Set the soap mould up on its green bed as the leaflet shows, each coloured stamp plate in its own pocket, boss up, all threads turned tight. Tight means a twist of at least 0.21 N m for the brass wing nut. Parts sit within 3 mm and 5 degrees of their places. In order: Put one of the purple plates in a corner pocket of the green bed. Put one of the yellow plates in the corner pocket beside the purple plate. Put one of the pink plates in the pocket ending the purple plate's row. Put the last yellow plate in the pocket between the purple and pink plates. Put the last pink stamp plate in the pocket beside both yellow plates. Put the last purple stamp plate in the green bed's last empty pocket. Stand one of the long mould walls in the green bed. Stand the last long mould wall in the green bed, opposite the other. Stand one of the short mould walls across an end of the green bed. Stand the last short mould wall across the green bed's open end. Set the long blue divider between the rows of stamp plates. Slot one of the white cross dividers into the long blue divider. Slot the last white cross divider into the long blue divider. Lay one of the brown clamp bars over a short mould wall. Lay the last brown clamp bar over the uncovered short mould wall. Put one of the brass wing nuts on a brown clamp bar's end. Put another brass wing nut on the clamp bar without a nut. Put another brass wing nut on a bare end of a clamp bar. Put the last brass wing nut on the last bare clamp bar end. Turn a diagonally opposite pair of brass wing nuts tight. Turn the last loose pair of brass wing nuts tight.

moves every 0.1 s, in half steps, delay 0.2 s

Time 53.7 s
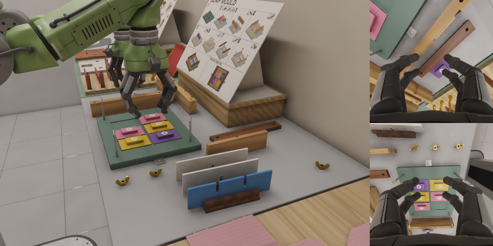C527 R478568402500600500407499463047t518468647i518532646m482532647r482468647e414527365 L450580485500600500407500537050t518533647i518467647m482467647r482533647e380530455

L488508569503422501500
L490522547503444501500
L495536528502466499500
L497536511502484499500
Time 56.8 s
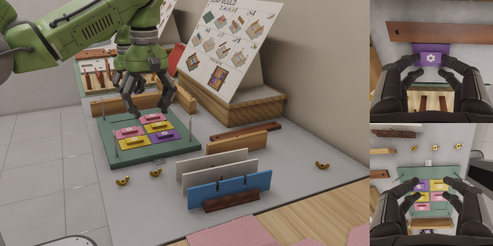C527 R478568402500600500407499463047t518468647i518532646m482532647r482468647e415527365 L447597504501600500407500463041t518527647i518470647m482476646r482523647e383536461

L500456496502506499500t500486496i500519495m500503499r500497499
L503440489500512500500t500488497i500516496m500498502r500502502
Re501502502 L510440478500528500500t500490498i500514497m500494503r500506503e507476501
L519452464500548500500t500492498i500511498m500493503r500507503
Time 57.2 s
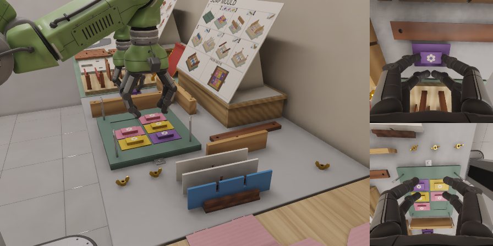C527 R478568403499600500407499463047t518468647i518532646m482532647r482468647e414527365 L446593505501600500407501463038t518526647i518472646m482491641r482507641e383535461

L526470448500570500500t500493498i500509498m500493502r500507502
L531486437498588501500t500495499i500508499m500493502r500506502
L530494428499596503500i500507499r500505501
L528498424500598500500t500494498i500509498m500498500r500502500
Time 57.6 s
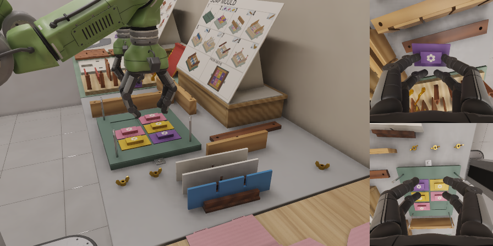C527 R478568402499600500407499463047t518468647i518532646m482532647r482468647e415528365 L450581498501600500400501497039t518526647i518471647m482484644r482514644e384531460

L523498423500600500500t500493498i500511497m500502499r500499499
L518498423500600500500t500492498i500513497m500504499r500497499
L513500421500600500500t500489497i500516496m500506498r500494498
L509500419498598501500i500517496m500506498r500494498
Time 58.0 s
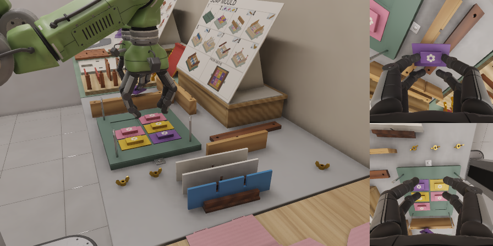C527 R478568402499600500407499463047t518468647i518532646m482532647r482468647e415528365 L457581482500600500423500564039t518526647i518471647m482481645r482518645e385530457

L505498419498598501500i500516496m500504499
L500498419497600499500t500490497i500514496m500501500r500499500
L494498421499600498500t500491498i500513497m500497501r500502501
L489500419500598500500t500492498i500511497m500496501r500504501
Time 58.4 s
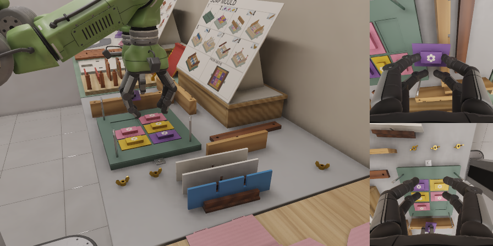C527 R478568402499600500407499463047t518468647i518532646m482532647r482468647e415528365 L460581465499600500486500599039t518526647i518471647m482487643r482512643e384528454

L485500421500598500500i500510498m500495502r500504502
L482500423498598501500t500493498i500509498r500504501
L480504433498586501500i500511498m500499500r500501501
L482510444498572501500t500492498
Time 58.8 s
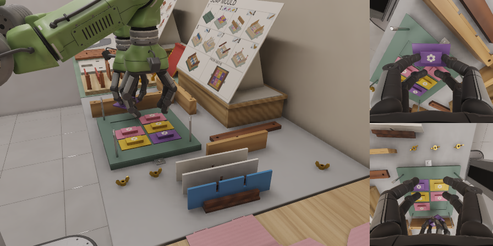C527 R478568402499600500407499463047t518468647i518532646m482532647r482468647e415527365 L458581448500600501556500583039t518527647i518471647m482484644r482515644e382527451

L487526461500550500500m500501499
L492540477500530500500i500512497m500501500r500499499
L494538490497514499500
L496526498
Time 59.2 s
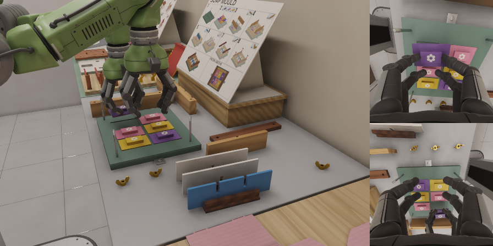C527 R478568402499600500407499463047t518468647i518532646m482532647r482468647e415528365 L456583437499600501589500545039t518526647i518471647m482483645r482516645e380526449

L498512501499500498500
L498504501
hold
hold
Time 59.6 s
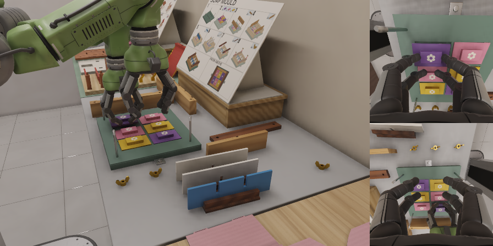C527 R478568402499600500407499463047t518468647i518532646m482532647r482468647e415528365 L455590435499600500593501536039t518527647i518471647m482483645r482515644e380528449

hold
L501502502503500501500
L503504501
L503504501503498501500
L500504500
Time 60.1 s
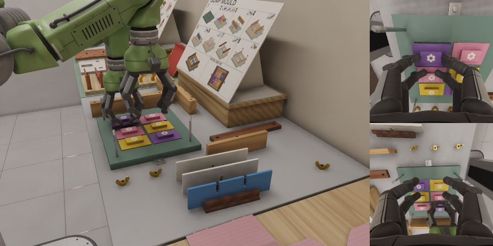C527 R478568402500600500407499463047t518468647i518532646m482532647r482468647e415528365 L455590435499600501593500537039t518527647i518471647m482483645r482515644e380528449

L500506500
L498510501
L498510501
hold
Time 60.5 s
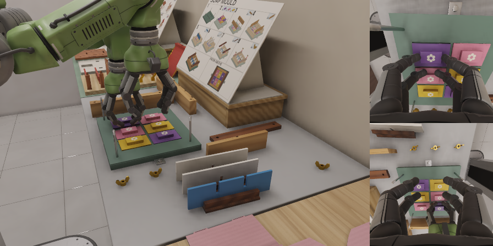C527 R478568402499600500407499463047t518468647i518532646m482532647r482468647e415528365 L456592435499600502593500537039t518527647i518471647m482483645r482515644e381529449

L497502499
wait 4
Rt500505500i500495500m500495500r500505500 Lt500495499i500506499
Lt500501500i500501500
Rt500502500i500497500m500497500r500503500 Li500499500m500499500r500501500
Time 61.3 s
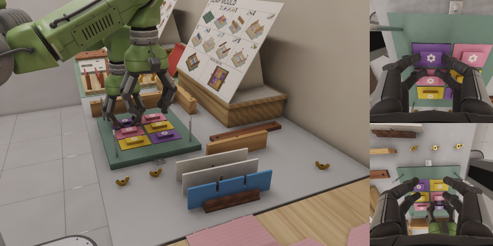C527 R478568402499600500407499463047t518468647i518532646m482532647r482468647e415528365 L456593435499600502593500537039t518527647i518471647m482483645r482515644e381529449

Rt500506498i500491498m500491498r500509498 Lt500502500i500498500m500498500r500502500
Rt500501500i500499500m500499500r500501500 Lt500502500i500497500m500497500r500503500
Lt500503500i500497500m500496500r500504500
Lt500509499i500490500m500486501r500514501
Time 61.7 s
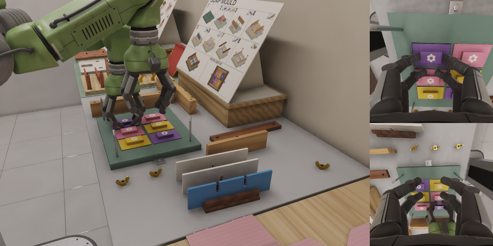C527 R478568402500600500407499463037t518473646i518526646m482527646r482473646e415528365 L456593435499600502593500537042t518528647i518470647m482483645r482516644e381529449

Lt500515499i500483500m500481502r500520502
L497500499t500514499i500481499m500482501r500519502
L497496499t500505500i500484499m500487501r500513501
L498488501t500499501i500497500m500489501
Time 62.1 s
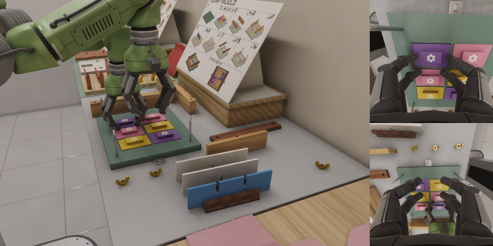C527 R478568402499600500407499463037t518474647i518526646m482526647r482473647e415528365 L456593435499600502593500537065t518540646i518459647m482469646r482531646e381529449

R498498501 L499474503i500506501m500494501
R501498511 L504452511500504500500t500498500i500509501m500499500
R506500527501500497500 L511430524500508500500m500502500
R514500554503500494500 L524412551500516500500
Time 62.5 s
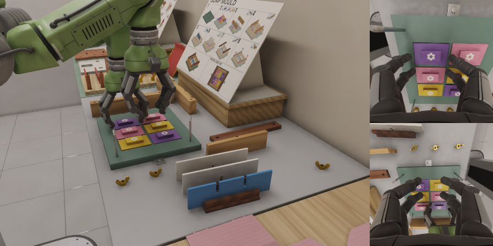C527 R478568402499600500407499463037t518474647i518526646m482527647r482473647e415527365 L456590435499600502593500537074t518542647i518452646m482457647r482540646e381528449

R521498578504500491500 L532406576501522502500
R528498599505500488500 L537416601501530502500
R530498614506500485500 L534434616500534500500
R533498619507500484500 L523458625500536500500
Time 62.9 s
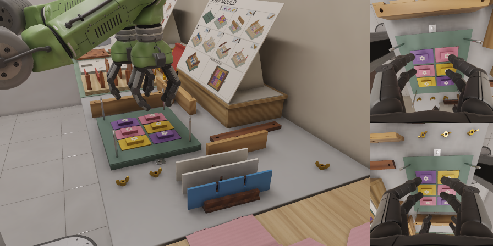C527 R481568415504600501407504463037t518474647i518527646m482527647r482473647e419529369 L461571448499600501597500525066t518541646i518458647m482459647r482540646e385522450

R531496620507500484500 L510478628500536500500
R530496618507500484500 L494492627502536499500e512476530
R530496618507500484500 L479498625502536499500
R532498617507500484500 L461498621503536501500
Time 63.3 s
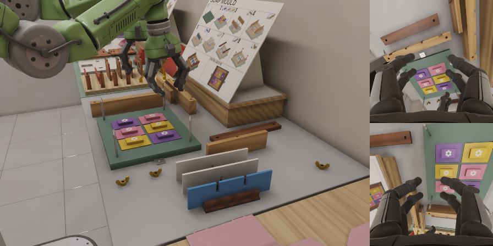C527 R489568441514599505408515463037t518473647i518527646m482527647r482473647e428529382 L465564474500600500600500498066t518541646i518458647m482459647r482541646e391515456

R533498615507500484500e518484540 L449498616501536502500e492500527
R530508605508500486500e525470564 L436500610501536502500
R525522589506500490500 L427500601500536500500
R518536564507500492500e511480528 L427498585502532499500e479504516
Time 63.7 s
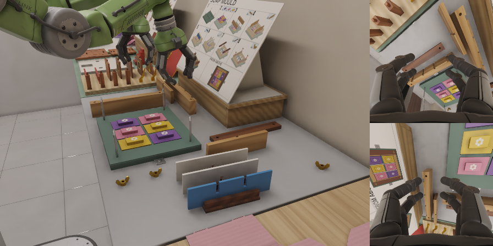C527 R495569466524597509410525464037t518473647i518527646m482527647r482473647e435524398 L456564500500600500596500472066t518541646i518458647m482459647r482541646e390512462

R510552534505500493500e505498518 L431498569503528501500
R502546512 L450496545503520501500
R501530502 L468498525501512502500
R501514497 L485500511
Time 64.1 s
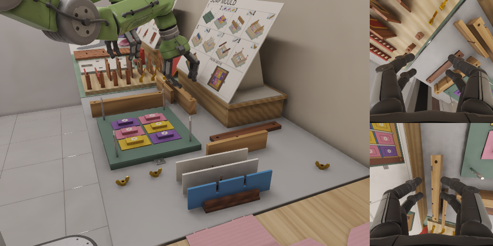C527 R499577479528595510411530465037t518473647i518527646m482527647r482473647e438519407 L441564517501600500587499451066t518541646i518458647m482459647r482541646e385512465

hold
L499498498
L498498497
hold
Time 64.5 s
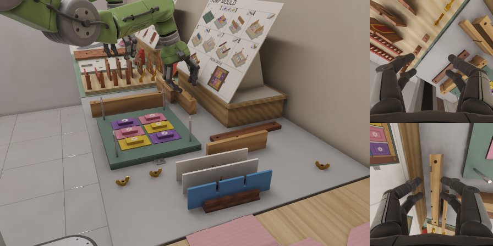C527 R499580479529595511411531465037t518473647i518527646m482527647r482473647e438520407 L439564520500600500586500448066t518541646i518458647m482459647r482541646e384512466

hold
hold
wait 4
R500508496e501496502 Le504514502
R500520496
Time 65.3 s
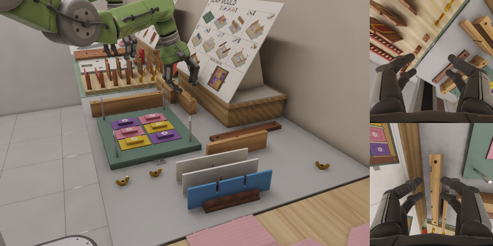C527 R499580479529595511412531465037t518473647i518527646m482527647r482473647e438520407 L439564519500600500586500448066t518541646i518458647m482459647r482541646e384512466

R501532497
R500534500
R498536497
R498530497
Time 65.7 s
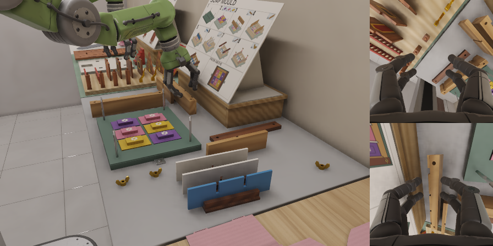C527 R499585479529595511411531465037t518473647i518527646m482527647r482473647e438520407 L439564519500600500586500448066t518541646i518458647m482459647r482541646e384514466

R498520497
R499512498
hold
R498500497
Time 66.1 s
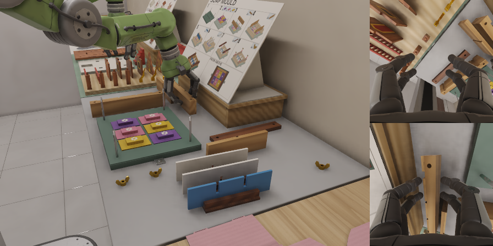C527 R499591479529595511411531465037t518473647i518527646m482527647r482473647e438520408 L439564519500600500586500448066t518541646i518458647m482459647r482541646e384514466

hold
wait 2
Rt500505500i500495500m500495500r500505500
hold
Rt500505500m500495500r500505500
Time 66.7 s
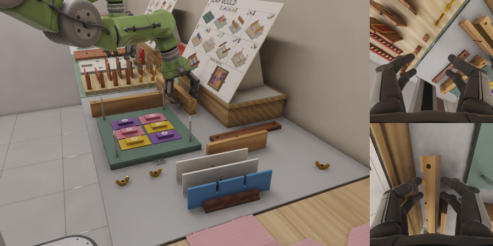C527 R499592479529595511412531465037t518473647i518527646m482527647r482473647e438521408 L439564519500600500586500448066t518541646i518458647m482459647r482541646e384514466

Rt500505500i500495500m500495500r500505500
Rt500505500i500496500m500495500r500505500
Rt500501500i500496500m500495500r500505500
Rt500505498i500493498m500493498r500507498
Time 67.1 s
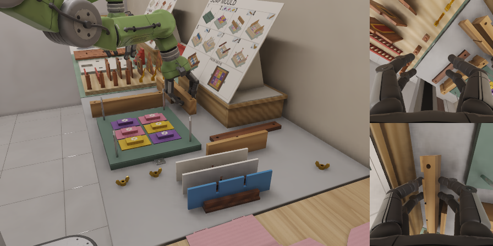C527 R499592479529595511412531465026t518479647i518521646m482521647r482479647e438521408 L439564519500600500586500448066t518541646i518458647m482459647r482541646e384514466

Rt500516493i500478491m500478490r500522490
Rt500526487i500466482m500465481r500535481
Rt500528486i500462479m500462478r500537479
R499492498t500526487m500462478
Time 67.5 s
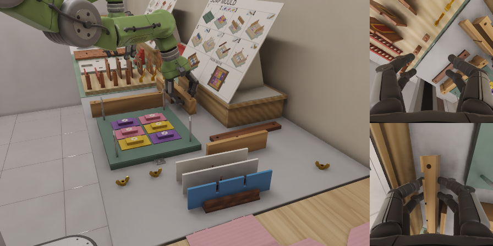C527 R499592478529595511411531465020t518482646i518519646m482519646r482482646e438521408 L439564519500600500586500448066t518541646i518458647m482459647r482541646e384514466

R499482498i500462479
R499464498
R501442497
R497422495
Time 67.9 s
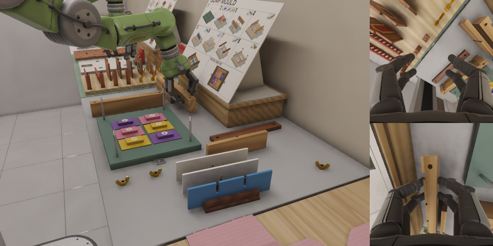C527 R499591478529595511411531465019t518484645i518519646m482519646r482484645e438521408 L439564519500600500586500448066t518541646i518458647m482459647r482541646e384514466

R495412491
R485416478501500502500
R475434459
R459458436499500503500 L500498496
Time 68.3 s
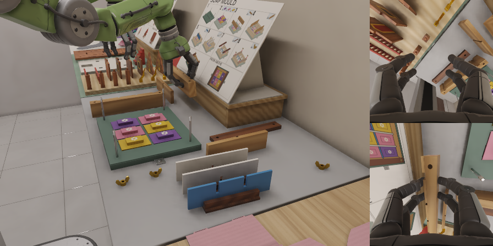C527 R499574478529595511412531465019t518484645i518519646m482519646r482484645e437520406 L439564519500600500586500448066t518541646i518458647m482459647r482541646e384514466

R444478414498500505500
R435492401498500505500
R430498397497500506500
R429500395497500506500
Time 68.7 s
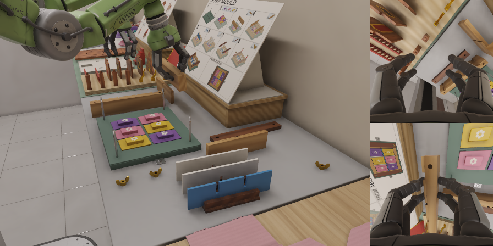C527 R489566463527596512411529465019t518484645i518519646m482519646r482484645e431525396 L439564519500600500586500448066t518541646i518458647m482459647r482541646e384514466

R431500394497500506500
R431502394497500506500
R432502396497500506500t500524488i500462478m500461477r500534481
R432500396
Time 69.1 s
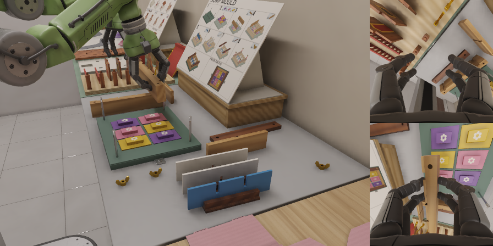C527 R477566444524596511410527464019t519484645i518519646m482519646r482484645e419531378 L439564519500600500586500448066t518541646i518458647m482459647r482541646e384514466

R431500394497500506500
R434502400
R441502412497500506500
R454502432
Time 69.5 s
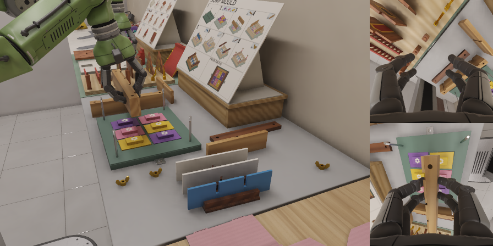C527 R461566419521597509410523464019t519484645i518519646m482519646r482484645e405532359 L439564519500600500586500448066t518541646i518458647m482459647r482541646e384514466

R470500455
R482500476
hold
hold
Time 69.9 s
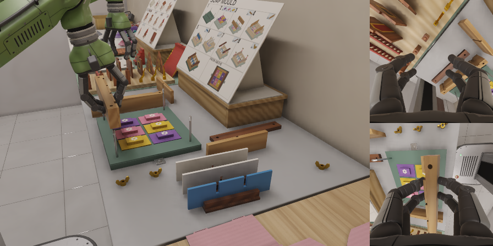C527 R453566407519598509409521463019t519484645i518519646m482519646r482483645e395531346 L439564519500600500586500448066t518541646i518458647m482459647r482541646e385514466

hold
R498498497
R498498497
hold
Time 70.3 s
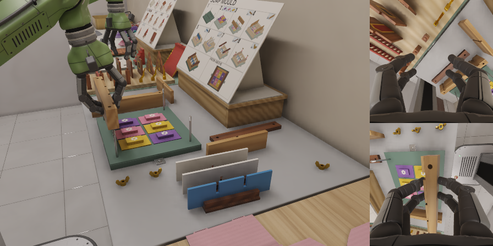C527 R453566406519598508409520463019t519484645i518519646m482519646r482483645e394530345 L439564519500600500586500448066t518541646i518458647m482459647r482541646e385514466

hold
R500502500
R502504499
R500504500
R497504499
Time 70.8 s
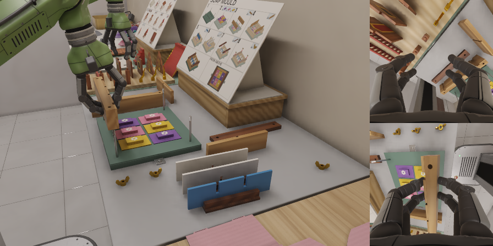C527 R453567406519598508409520463019t519484645i518519646m482519646r482483645e394530345 L439564519500600500586500448066t518541646i518458647m482459647r482541646e385514466

R497508499
R499512498
R499512498
R499508498
